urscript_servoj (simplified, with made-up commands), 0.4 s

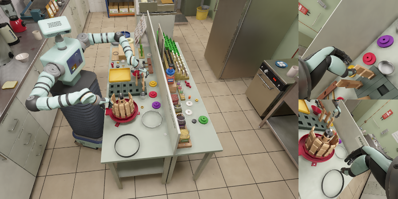R joints 61 88 -48 98 130 -71 -3, 490 -340 342, 1 0 -100, 71 71 1, 19, tips 12 24 104, 17 55 105, 3 55 105. L joints 84 48 -88 87 77 -81 111, 598 180 202, 0 0 -100, -94 -35 0, 22, tips 13 -22 105, 18 -57 105, 4 -57 105. Torso joints 324. Base. Camera 937 -976 1221, -16 65 -74, 97 24 0
right: servoj([1.0609, 1.5427, -0.8372, 1.7168, 2.2653, -1.2307, -0.0476])
right: rq_move(196)
right: set_thumb([0.012, 0.024, 0.104])
right: set_index([0.017, 0.055, 0.105])
right: set_middle([0.003, 0.055, 0.105])
left: servoj([1.4736, 0.8409, -1.5275, 1.5126, 1.3397, -1.4083, 1.9460])
left: rq_move(185)
left: set_thumb([0.013, -0.022, 0.105])
left: set_index([0.018, -0.057, 0.105])
left: set_middle([0.004, -0.057, 0.105])
set_torso([0.324])
set_base([0.000, 0.000, 0.0000])

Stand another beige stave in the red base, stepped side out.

right: servoj([1.0630, 1.5428, -0.8370, 1.7167, 2.2661, -1.2326, -0.0460])
right: set_thumb([0.013, 0.024, 0.104])
left: servoj([1.4730, 0.8358, -1.5570, 1.5051, 1.3221, -1.3762, 1.9520])
left: rq_move(186)
left: set_thumb([0.013, -0.022, 0.104])
left: set_index([0.018, -0.056, 0.105])
set_base([0.000, 0.000, -0.0001])
